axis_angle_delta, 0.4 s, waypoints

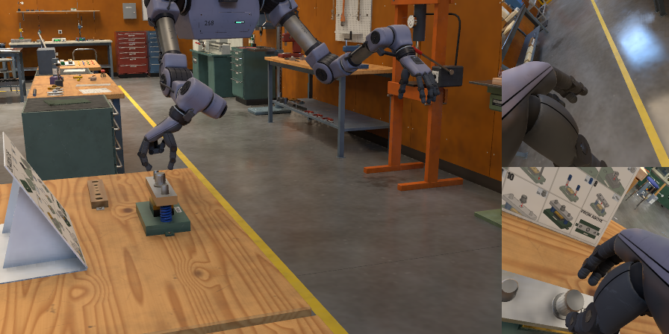R 517 -439 164, 0 0 -100, -49 -87 0, 44, tips 15 18 124, 23 76 126, 5 77 126, -11 40 66, -27 37 59. L 593 425 293, 0 0 -100, -100 0 0, 96, tips 15 12 123, 26 -105 124, 5 -106 125, -16 -106 122, -40 -102 103. Base. Camera 2068 -1019 571, -85 47 -25, 49 87 -1

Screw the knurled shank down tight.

right position: -0.1 0.0 4.0; rotation: 0.00 0.05 1.00 10.0; gripper: 4.4; thumb: 0.0 0.0 0.0; index: 0.0 0.0 0.0; middle: 0.0 0.0 0.0; ring: 0.0 0.1 -0.1; little: 0.0 0.0 0.0
left position: 0.0 0.0 0.0
base: 0.0 0.0 0.0
